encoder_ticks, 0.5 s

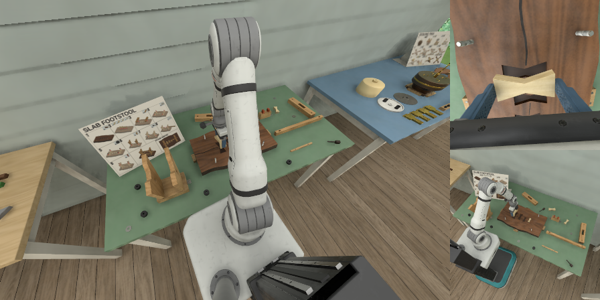R joints 15 32 121 0 27 -101, 493 -114 112, 1 0 -100, 100 -6 1, 87. Torso joints 535. Base. Camera -11 117 777, 52 -27 -81, -46 -89 0
2216,2407,3427,2047,2350,895,87,535,0,0,2048

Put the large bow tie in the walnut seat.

2214,2456,3422,2030,2312,924,77,535,0,0,2048
